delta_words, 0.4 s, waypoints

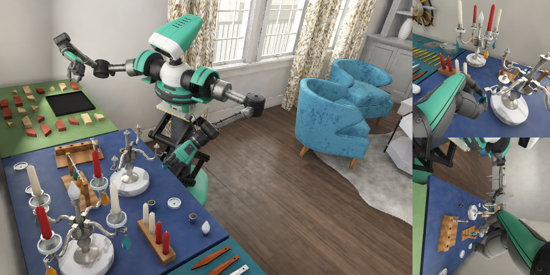R -616 572 1382, -10 77 -63, 98 -2 -18, 14, tips 15 26 124, 15 67 126, 6 43 74, -10 41 66, -21 39 59. L -101 727 967, -67 72 21, 29 -1 96, 5, tips 15 -33 124, 15 -61 125, 7 -45 63, -10 -42 56, -22 -42 51. Base. Camera 891, 5 52 85, 100 -9 0

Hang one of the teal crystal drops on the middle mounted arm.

R left 1 tipaway 0t500500500i500499500m500501500l500500500 L left 6 up 1 away 3 tipnear 1 ccw 5 close 5t503481493i503518493m500501500r500501500l501501501 B500500500
